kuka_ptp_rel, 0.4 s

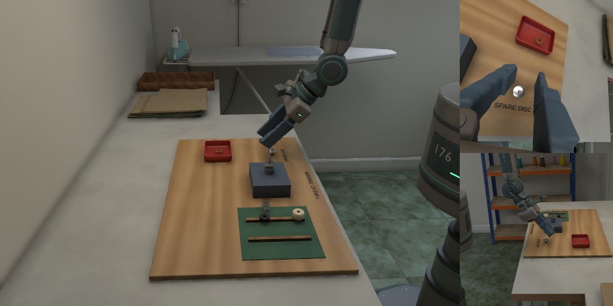R joints 31 46 127 0 -33 163, 518 -287 70, 55 -32 -77, -29 -94 19, 36. Torso joints 253. Camera 874 569 472, -26 -86 -45, -96 29 -1

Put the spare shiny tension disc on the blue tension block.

PTP_REL {A1 0.29, A2 1.42, A3 1.33, A4 -0.32, A5 -2.76, A6 0.04}
